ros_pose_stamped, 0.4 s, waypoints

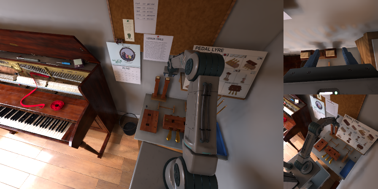R 753 142 348, 51 3 -86, 7 -100 1, 66. Base. Camera -2 172 920, 62 18 -76, 28 -96 0
pose: {position: {x: 0.7531, y: 0.1422, z: 0.3477}, orientation: {x: -0.963, y: -0.035, z: -0.268, w: 0.007}}
gripper: {position: 0.0656}
base: {forward: 0.0000, left: 0.0000, turn_left: 0.000}

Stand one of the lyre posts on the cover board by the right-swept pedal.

pose: {position: {x: 0.7488, y: 0.1445, z: 0.2754}, orientation: {x: -0.961, y: -0.031, z: -0.274, w: 0.007}}
